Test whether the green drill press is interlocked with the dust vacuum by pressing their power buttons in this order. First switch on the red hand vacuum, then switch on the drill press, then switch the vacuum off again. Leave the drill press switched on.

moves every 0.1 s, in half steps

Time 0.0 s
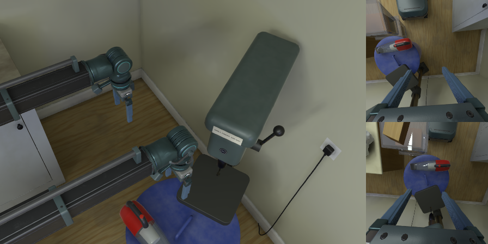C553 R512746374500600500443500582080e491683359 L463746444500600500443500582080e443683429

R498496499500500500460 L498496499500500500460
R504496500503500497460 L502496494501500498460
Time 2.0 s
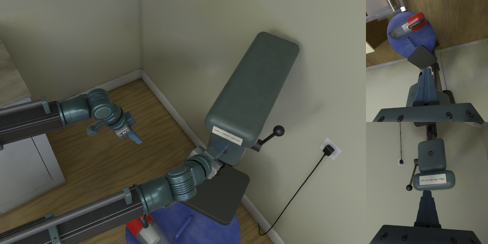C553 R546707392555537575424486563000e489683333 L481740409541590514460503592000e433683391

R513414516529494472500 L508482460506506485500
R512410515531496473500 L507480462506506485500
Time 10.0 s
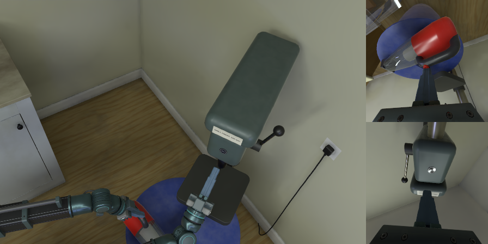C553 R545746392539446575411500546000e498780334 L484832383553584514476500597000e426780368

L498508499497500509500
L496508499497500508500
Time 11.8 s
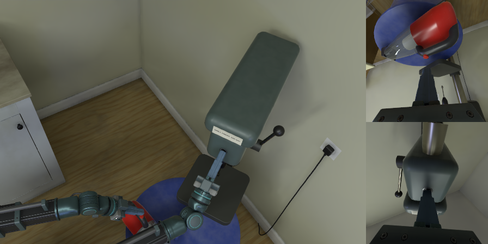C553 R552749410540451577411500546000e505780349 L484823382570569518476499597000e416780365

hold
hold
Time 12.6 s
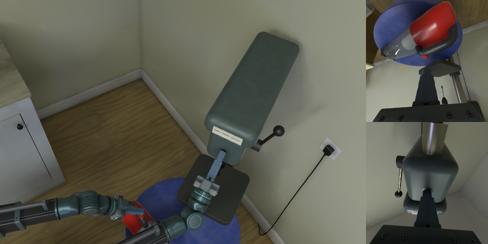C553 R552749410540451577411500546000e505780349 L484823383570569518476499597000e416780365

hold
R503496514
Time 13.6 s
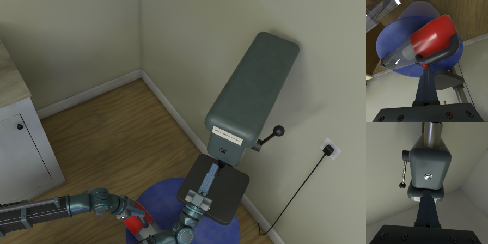C553 R544750395541451577411500546000e497780337 L484832383555582514476500597000e425780368

R465494438500500500540 L498512499498500512500
R473496452500500500540 L498506499497500508500
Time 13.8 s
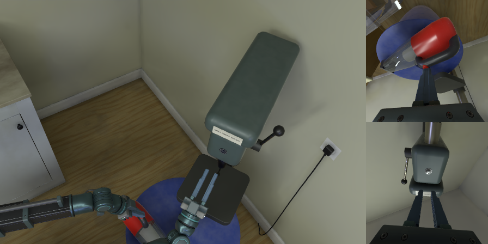C553 R541749388541451577412500547027e493780331 L484833383552584513476500597000e427780368

R480496467500500500540 L498504499499500504500
R491498484500500500540
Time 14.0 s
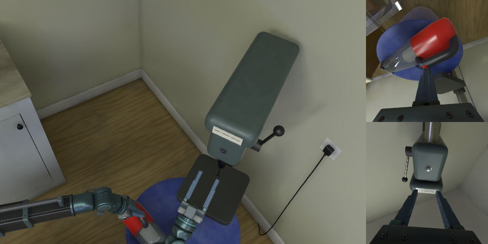C553 R539749386541451577412500547056e491780327 L484833383552585513476500597000e428780369

R496498492500500500531
R500500500
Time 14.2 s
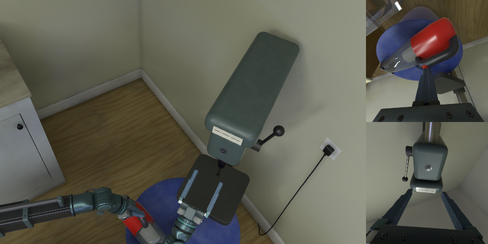C553 R539749385541451577412500547080e491780327 L484833383552585513476500597000e428780369

hold
hold
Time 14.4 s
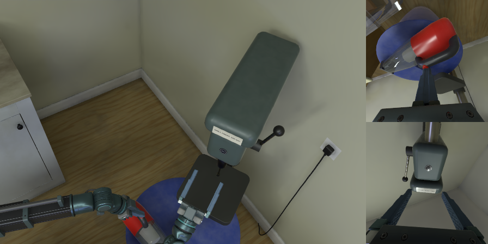C553 R539749385541451577412500547080e491780327 L484833383552585513476499597000e428780369

hold
R500498500
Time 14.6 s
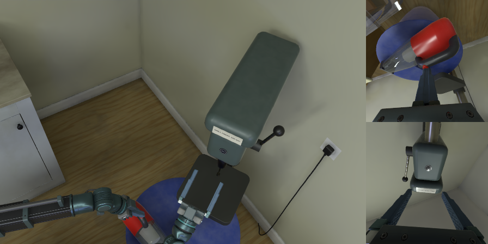C553 R539749385541451577412500547080e491780327 L484833383552585513476499597000e428780369

hold
hold
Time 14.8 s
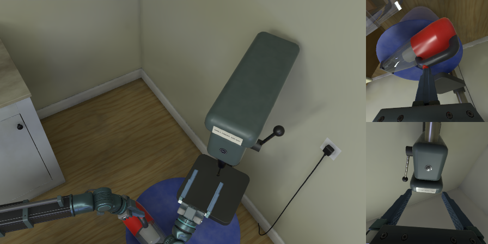C553 R539749385541451577412500547080e491780327 L484833383552584513476499597000e428780368

hold
L499494497500500496500
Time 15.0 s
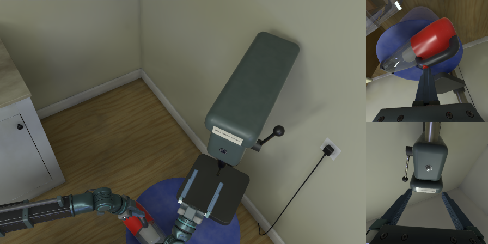C553 R539749385541451577412500547080e491780327 L484833383552584513476499597000e428780368

L499484497502500488500
L496470499506500479500
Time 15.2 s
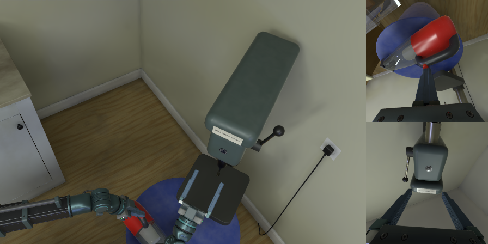C553 R539750385541451577412500547080e491780327 L484831383557581515476500597000e425780368

L494458498506500472540
L489448496508500467540
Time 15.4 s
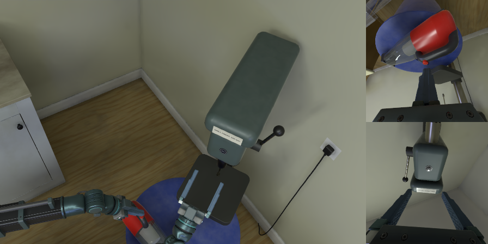C553 R539750385541451577412500547080e491780326 L483827383565574516476500597000e420780366

L484440496509500465540
L479434494509500463540
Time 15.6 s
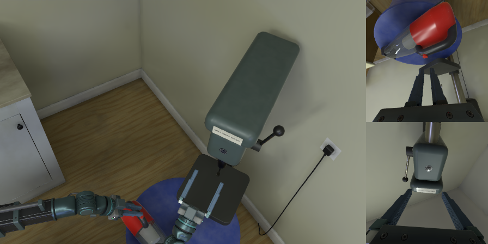C553 R539750385541451577412500547080e491780326 L482821383574565519476500597022e413780365

L477432494509500463540
L477436494508500467540
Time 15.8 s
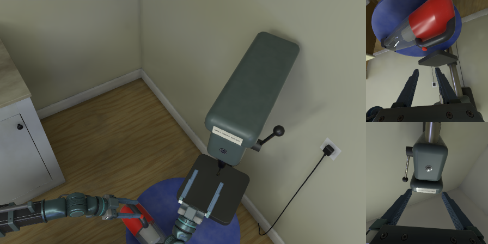C553 R539749385541451577412500547080e491780327 L479814382582554521475500597051e406780363

L479440494507500470537
L480450497506500477500
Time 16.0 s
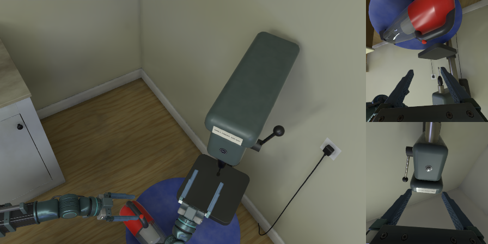C553 R539749385541451577412500547080e491780327 L477808381586545522475500597079e400780361

L484460496505500481500
L490474498502500488500
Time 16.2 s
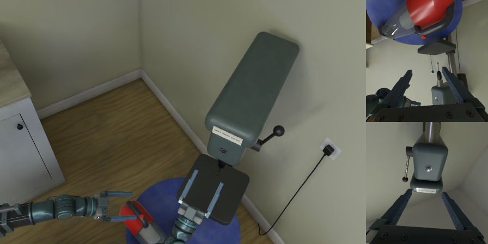C553 R539749385541451577412500547080e491780327 L476805381589540523475500597080e397780361

L496488499
hold
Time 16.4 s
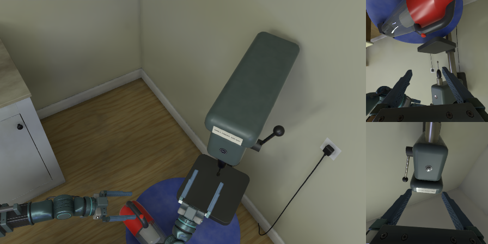C553 R539750385541451577412500547080e491780327 L476804381589539523475500597080e396780360

hold
hold
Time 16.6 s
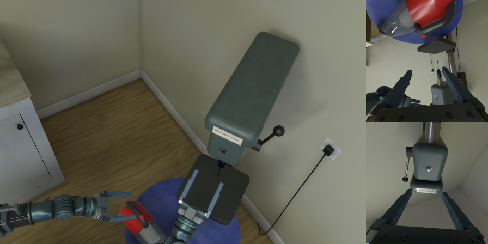C553 R539750385541451577412500547080e491780327 L476804381589539523475500597080e396780360

hold
hold
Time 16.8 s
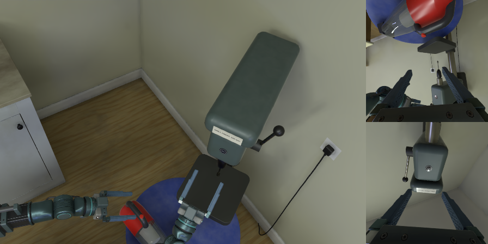C553 R539750385541451577412500547080e491780327 L476804381589539523475500597080e396780360

L497496497
hold
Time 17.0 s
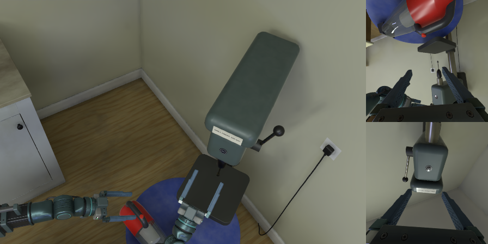C553 R539750385541451577412500547080e491780327 L476804381589539523475500597080e396780360

hold
hold
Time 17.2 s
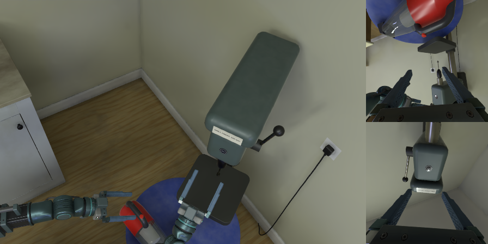C553 R539750385541451577412500547080e491780327 L476804381589539523475500597080e396780360

hold
hold
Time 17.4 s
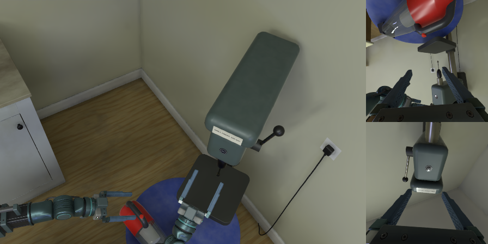C553 R539750385541451577412500547080e491780326 L476804381589539523475500597080e396780360

hold
hold
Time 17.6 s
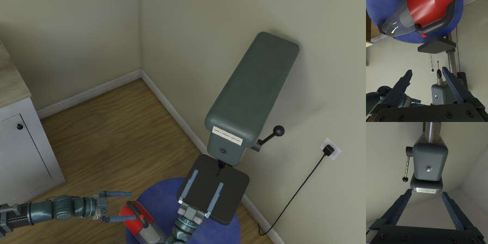C553 R539750385541451577412500547080e491780326 L476804381589539523475500597080e396780360

hold
hold
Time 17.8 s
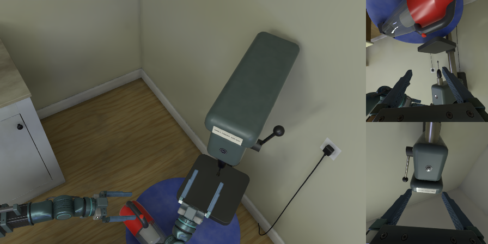C553 R539750385541451577412500547080e491780326 L476804381589539523475500597080e396780360

hold
hold
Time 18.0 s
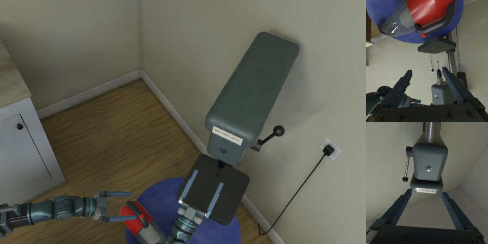C553 R539750385541451577412500547080e491780326 L476804381589539523475500597080e396780360

hold
hold
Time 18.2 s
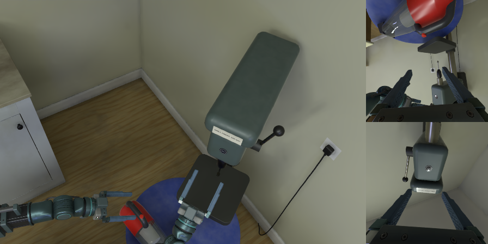C553 R539750385541451577412500547080e491780326 L476804381589539523475500597080e396780360

hold
hold
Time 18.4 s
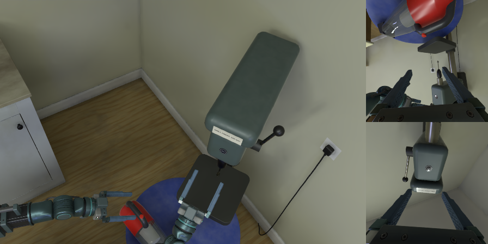C553 R539750385541451577412500547080e491780326 L476804381589539523475500597080e396780360

hold
hold
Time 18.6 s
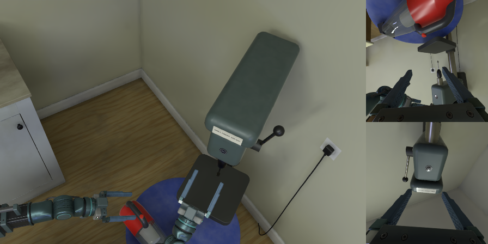C553 R539750385541451577412500547080e491780327 L476804381589539523475500597080e396780360

hold
hold
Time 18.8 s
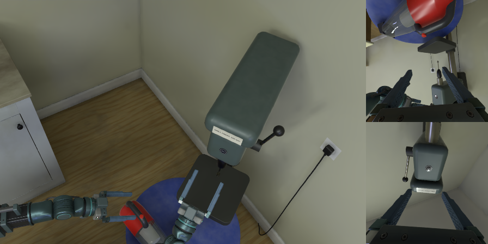C553 R539750385541451577412500547080e491780326 L476804381589539523475500597080e396780360

hold
hold
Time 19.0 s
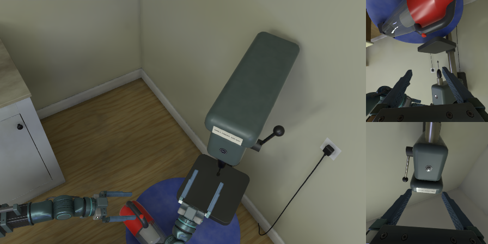C553 R539750385541451577412500547080e491780326 L476804381589539523475500597080e396780360

hold
hold
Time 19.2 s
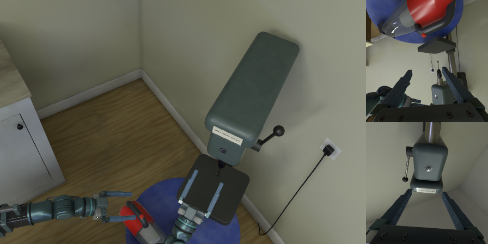C553 R539750385541451577412500547080e491780327 L476804381589539523475500597080e396780360

hold
hold
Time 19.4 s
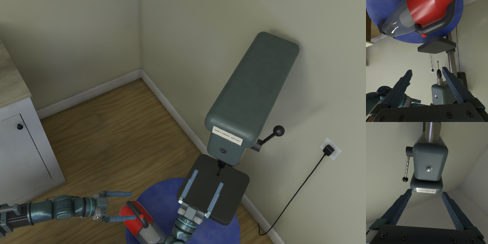C553 R539750385541451577412500547080e491780327 L476804381589539523475500597080e396780360

hold
hold
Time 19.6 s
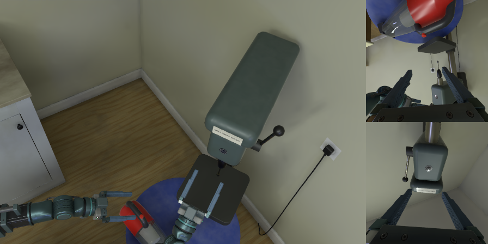C553 R539750385541451577412500547080e491780326 L476804381589539523475500597080e396780360

hold
hold
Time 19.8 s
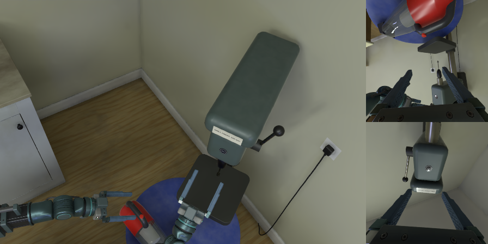C553 R539750385541451577412500547080e491780326 L476804381589539523475500597080e396780360

hold
hold
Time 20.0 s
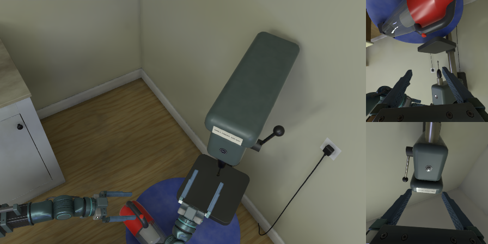C553 R539750385541451577412500547080e491780327 L476804381589539523475500597080e396780360

hold
hold
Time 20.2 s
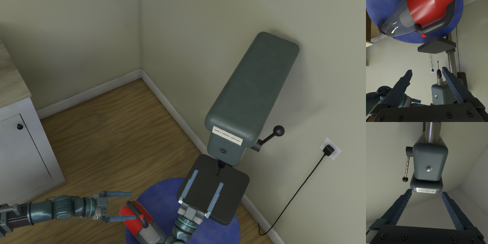C553 R539750385541451577412500547080e491780326 L476804381589539523475500597080e396780360

done
